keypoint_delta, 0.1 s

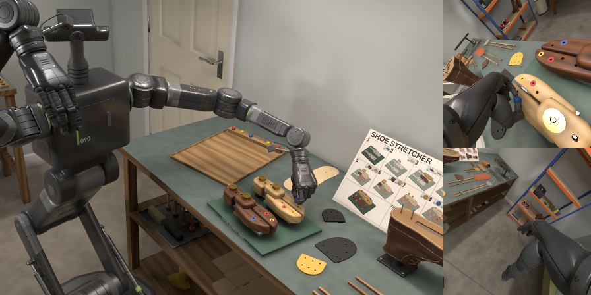R -316 444 929, 0 100 0, 74 0 -68, 96, tips 15 -12 123, 21 106 124, 4 106 125, -13 107 122, -28 104 102. L 313 942 1388, 0 100 1, -20 -1 98, 6, tips 17 -32 107, 18 -60 108, 7 -44 65, -10 -42 58, -22 -40 53. Base. Camera 1022, 3 47 88, 100 -6 0

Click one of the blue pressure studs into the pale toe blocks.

R500500500 L500502501501500494499500505t501495497i502507496m500500500r500500501l501500501 B500500500
